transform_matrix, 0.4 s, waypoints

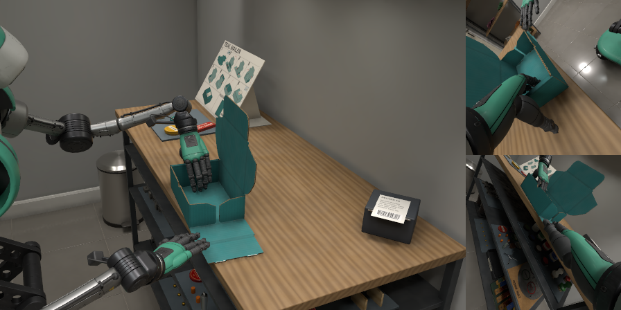R 444 -243 764, 32 19 -93, 67 64 36, 30, tips 56 104 74, 26 144 97, 5 154 102, -17 142 101, -40 124 84. L 614 131 800, 11 6 -99, 11 99 7, 95, tips 15 7 124, 21 -101 125, 4 -104 125, -12 -102 122, -28 -101 104. Base. Camera 215 -1054 1452, 37 83 -42, 91 -40 1
right matrix: -0.668 0.673 0.316 0.444 0.740 0.644 0.194 -0.243 -0.073 0.363 -0.929 0.764; gripper: 0.030; thumb: 0.056 0.104 0.074; index: 0.026 0.144 0.097; middle: 0.005 0.154 0.102; ring: -0.017 0.142 0.101; little: -0.040 0.124 0.084
left matrix: -0.988 0.110 0.107 0.614 0.117 0.991 0.061 0.131 -0.099 0.073 -0.992 0.800; gripper: 0.095; thumb: 0.015 0.007 0.124; index: 0.021 -0.101 0.125; middle: 0.004 -0.104 0.125; ring: -0.012 -0.102 0.122; little: -0.028 -0.101 0.104
base: 0.000 0.000 0.000

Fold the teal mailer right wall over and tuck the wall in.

right matrix: -0.498 0.785 0.369 0.413 0.867 0.454 0.205 -0.251 -0.007 0.422 -0.907 0.703; thumb: 0.056 0.104 0.075; index: 0.027 0.144 0.097; middle: 0.004 0.154 0.102; ring: -0.017 0.145 0.097; little: -0.040 0.125 0.084
left matrix: -0.989 0.112 0.099 0.614 0.122 0.987 0.101 0.132 -0.086 0.112 -0.990 0.787; gripper: 0.096; thumb: 0.015 0.008 0.124; index: 0.021 -0.102 0.125; middle: 0.005 -0.107 0.127; little: -0.028 -0.102 0.104
